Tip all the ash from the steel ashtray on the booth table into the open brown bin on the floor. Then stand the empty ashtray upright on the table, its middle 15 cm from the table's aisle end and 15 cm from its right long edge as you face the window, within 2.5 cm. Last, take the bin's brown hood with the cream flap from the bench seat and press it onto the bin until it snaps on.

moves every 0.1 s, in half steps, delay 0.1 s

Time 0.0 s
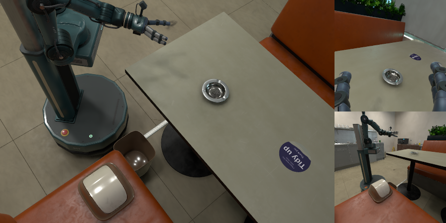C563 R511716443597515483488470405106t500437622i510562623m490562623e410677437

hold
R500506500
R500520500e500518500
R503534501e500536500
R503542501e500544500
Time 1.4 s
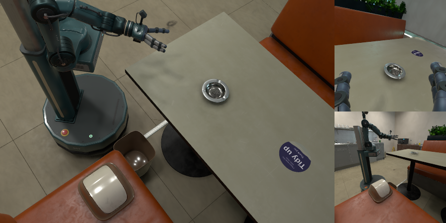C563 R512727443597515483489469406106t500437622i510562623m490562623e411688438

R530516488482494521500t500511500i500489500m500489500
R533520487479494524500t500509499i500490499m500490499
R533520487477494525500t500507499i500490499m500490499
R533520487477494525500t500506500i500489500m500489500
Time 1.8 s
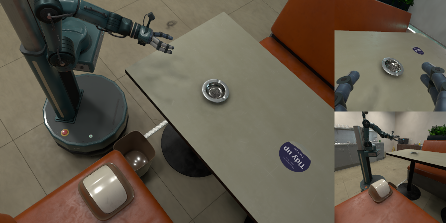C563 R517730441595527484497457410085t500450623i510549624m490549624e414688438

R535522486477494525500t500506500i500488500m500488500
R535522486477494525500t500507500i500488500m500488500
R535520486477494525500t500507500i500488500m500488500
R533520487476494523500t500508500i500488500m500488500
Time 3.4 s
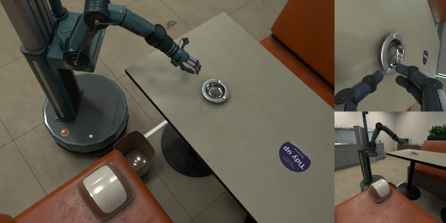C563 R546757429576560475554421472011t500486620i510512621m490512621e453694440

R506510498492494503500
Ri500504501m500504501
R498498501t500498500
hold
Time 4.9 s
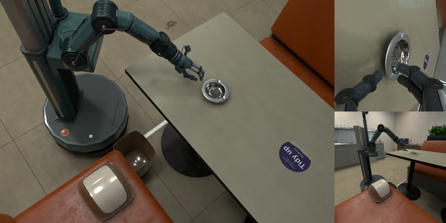C563 R550764426575560475557420480019t500483622i510516623m490516623e458698439

R520530483
R520516489
R520506491
R520500491
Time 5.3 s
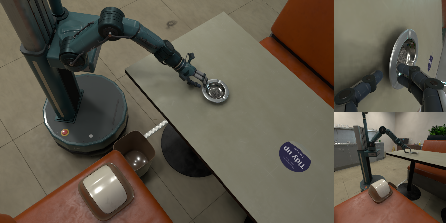C563 R555770422575561475557420480019t500483622i510516623m490516623e463704438

R519498494
R517498494t500504500i500495500m500495500
R509500497t500505500
R502502499i500494500m500494500
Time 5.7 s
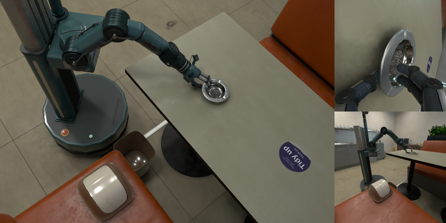C563 R559771421575561475557420480016t500484622i510515623m490515623e467705437

R498504501t500505500i500494500m500494500
R498504501t500505500i500494500m500494500
R498506501t500505500i500494500m500494500
Rt500505500i500494500m500494500
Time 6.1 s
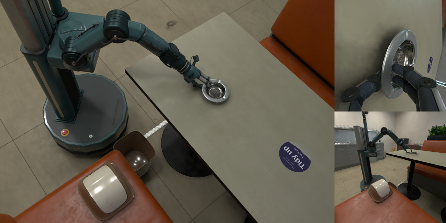C563 R559772421576560475557420480003t500491622i510508624m490508624e468707437

R498502501t500505497i500494497m500494497
R500498500t500516491i500485492m500485492
R498486501t500526482i500477485m500477485
R497472499t500528480i500476485m500476485
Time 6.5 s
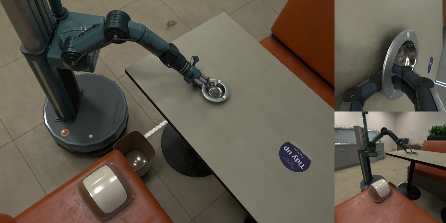C563 R559772421575560475557420480000t500493621i510506623m490506623e468707437

R493462498t500527481i500476485m500476485e488478502
R491456499t500526482
R490456495
R490464495m500475485
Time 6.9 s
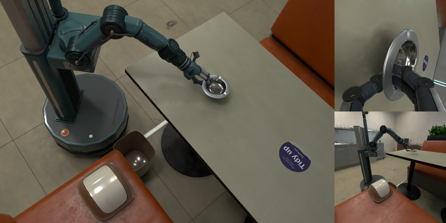C563 R558762420576560475557420480000t500494620i510506623m490506623e465700438

R492478496
hold
hold
hold
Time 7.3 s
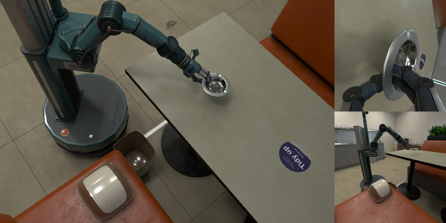C563 R557760419576560475557420480000t500494620i510506623m490506623e464698438

R484498491497504499500
R466498480497506499500
R449496469500506500500
R439496462500508500500
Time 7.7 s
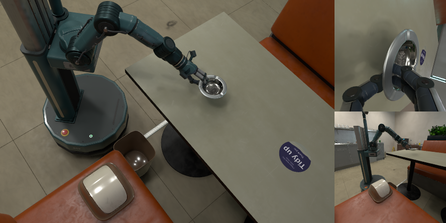C563 R552760416575560472556420480000t500494620i510506623m490506623e461698437

R430496454499512498500
R422496450499512498500
R420496449499512498500
R420498449499512498500
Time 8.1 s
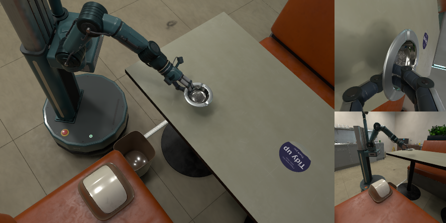C563 R534759404573559464553419475000t500494620i510506623m490506623e445695432

R419498447500512500500t500525484i500475485m500475484
R419496447500512500500
R420496449499512498500
R420498449499512498500
